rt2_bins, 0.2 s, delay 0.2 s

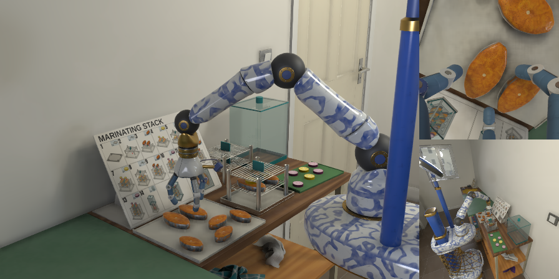R 514 277 59, -1 -1 -100, -4 100 -1, 78, tips 0 -47 147, 41 23 147, -41 23 146. Base. Camera -463 1278 704, 63 -71 -30, -75 -66 -1

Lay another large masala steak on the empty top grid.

0 128 128 125 128 128 128 114 128 128 128 128 128 128 128 128 128 128 128 128
